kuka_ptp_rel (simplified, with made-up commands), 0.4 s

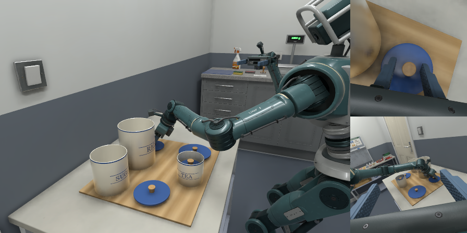R joints 38 24 -2 121 -78 78 -18, 401 -84 375, 11 99 -7, 99 -12 -6, 110. L joints 50 50 -51 82 -140 73 57, 597 411 36, 45 26 -86, 51 -86 1, 44. Torso joints 363. Base. Camera -101 1012 505, 64 -69 -35, -73 -68 0

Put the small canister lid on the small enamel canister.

L: PTP_REL {A1 0.10, A2 -0.16, A3 -0.08, A4 -0.07, A5 -0.13, A6 0.13, A7 0.07}
L: GRIP(0.0)
